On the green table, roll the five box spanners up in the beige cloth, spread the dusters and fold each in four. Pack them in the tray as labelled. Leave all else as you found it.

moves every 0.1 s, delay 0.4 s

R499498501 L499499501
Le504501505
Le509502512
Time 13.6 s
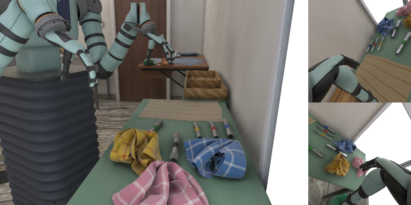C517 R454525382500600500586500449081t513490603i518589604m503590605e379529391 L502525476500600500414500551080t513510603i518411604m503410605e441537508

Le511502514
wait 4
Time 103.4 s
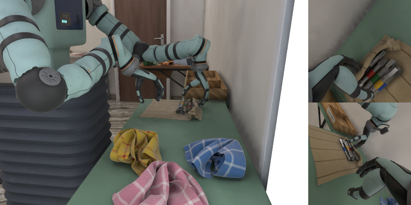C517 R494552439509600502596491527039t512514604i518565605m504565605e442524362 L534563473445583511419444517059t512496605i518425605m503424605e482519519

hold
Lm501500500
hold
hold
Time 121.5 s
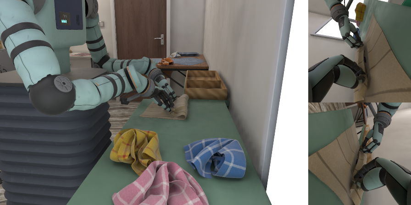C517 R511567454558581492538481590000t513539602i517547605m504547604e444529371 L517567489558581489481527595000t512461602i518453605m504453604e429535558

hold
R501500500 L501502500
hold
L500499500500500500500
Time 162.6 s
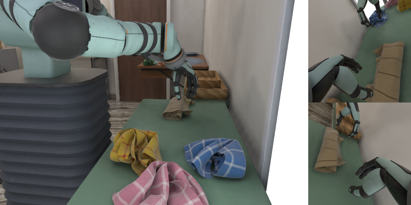C517 R521545425500600500581500558031t513518604i518561605m503561605e459497352 L526550479499600498427501569054t513494604i518427605m503427605e470518557

R494491488500507500500t500498500i500503500m500503500 L492500495499487496500t500503500i500498500m500498500
R495491488500508500500i500502500 L492500495499487496500t500506500i500494500m500494500
R495491488500508500500t500498500i500503500m500503500 L493501495499488497500t500503500i500497500m500497500
R494491488500507500500 L493501494499488497500t500506499i500494499m500493500
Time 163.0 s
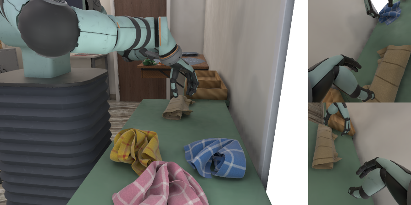C517 R518541419500600500588500547036t512515604i518563605m503563605e455495348 L523552477507600496415508552067t513501605i518421606m503421605e464525554

R494492489499507500500t500497500i500502500m500502500 L492501494499487496500t500503500i500498500m500497500
R495491489499508500500 L492501495499487496500t500506499i500495499m500494500
R495491489500508500500 L493502495499489496500
R495492490500507500500 L496509496500493498500
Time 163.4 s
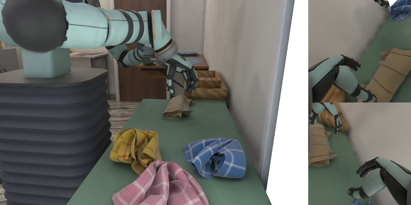C517 R516538414500600501593499536041t512513604i518566605m503567605e452493344 L521552474512599496407513534078t513506604i518415605m503415605e459531548

R495493489500508500500 L498516498500497499500
R495493490500508500500 L499518500500499500500
R495493491500507500500 L500517500500499500500
R495495494500506501500 L499513500
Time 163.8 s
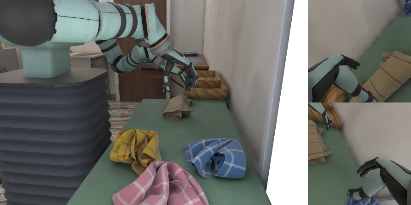C517 R514535409501600500597499524044t512511604i518567605m503567605e450491341 L519556472517599497404517520080t512511603i518412604m503411605e453536541

R496496496499505501500 L499508501e501498503
R497496497499505500500 L500506501
R497497497500505500500 L499506501
R497497497500504500500 L499507500
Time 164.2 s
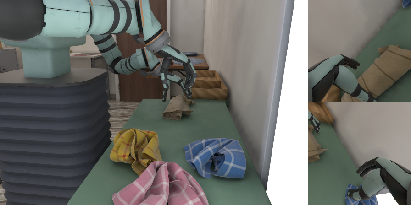C517 R512533405500600501599500514044t512511604i518567605m503567605e447489339 L519563472517598497403517519080t512511603i518411604m503411605e451537541

R497497498500504500500 L499506500
R497498499
R498498500 L499500501
hold
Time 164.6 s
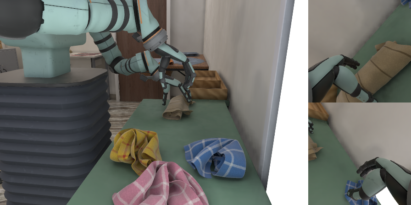C517 R511532403500600500600500507044t512511604i518567605m503567605e447488339 L519566472517598497403517519080t512511603i518411604m503411605e451537542

hold
hold
hold
R500499501 L500498501
L501499501
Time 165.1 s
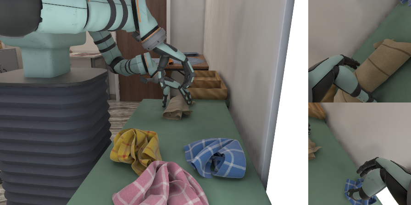C517 R511532403500600500600500506044t512511604i518567605m503567605e447488339 L519567472517598497403517519080t512511603i518411604m503411605e451537542

L500499501
hold
hold
R499499501
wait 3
L499499501500500501500t500497501i500502501m500502500
Lt500495501i500504501m500503500
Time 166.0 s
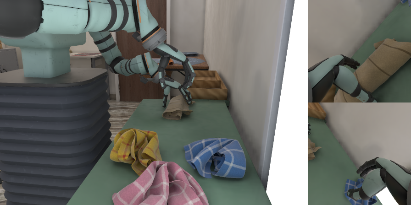C517 R511532403500600500600500506044t512511604i518567605m503567605e447488339 L519567472517598497403517519080t512511603i518411604m503411605e451537542

L500499500500500501500t500495501m500505500
L500499500500500502500t500493502i499503501m500501500
Lt500497500i500498499m500502500
L499499500500500501500t500496500i500499499m500505500
L498500500500500502500i500500499
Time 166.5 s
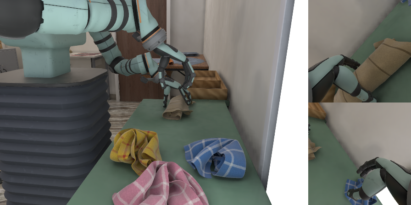C517 R511532403500600500600500506044t512511604i518567605m503567605e447488339 L519567472516599497403516519078t513506604i518417606m503414605e452537542

L499500501501500502500t500497500i500502499m500505500
Lt501500500i500501499m500501500
L499499500500500501500t500495500i500496499m500501500
L499499500500500502500t500499500i500491498m500502500
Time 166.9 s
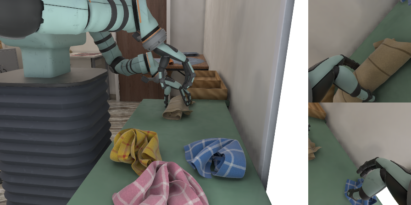C517 R511532403500600500600500506044t512511604i518567605m503567605e447488339 L519568472513599497403513519069t513501605i518420607m503418605e452537542

Lt500497500i500497498m500505500
L499499501500500501500t500497500i500504499m500505500
L499499501500499502500i500508499m500504500
Lt500496500i500498500
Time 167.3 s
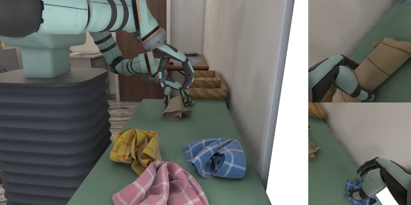C517 R511532403500600500600500506044t512511604i518567605m503567605e447488339 L519568472510599498402511519065t513498605i517420607m503421605e453537541

L500499500500500500500t500488500i500501501m500504500
Lt501482499i500507501m500507500
Lm500506499
Lt500487498i500508499m500507499
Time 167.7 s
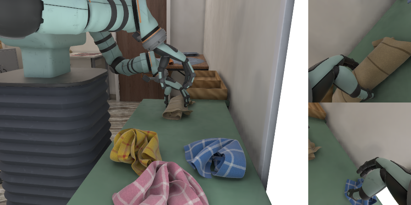C517 R511532403500600500600500506044t512511604i518567605m503567605e447488339 L519568472508600498402508518059t513496605i517422606m504426605e453537540

Lt500487498i500507499m500508499
Lt500486498i500507499m500508499
Lt500485497i500508499m500509499
Lt500484497m500509499
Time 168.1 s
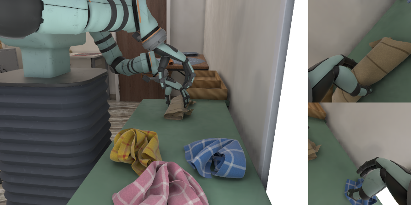C517 R511532403500600500600500506044t512511604i518567605m503567605e447488339 L519568472509600498402509519047t513488605i517428606m503429605e453537540

Li500508499m500510499
Lt501483497i500508499
hold
Lt501482497i500508500m500510499
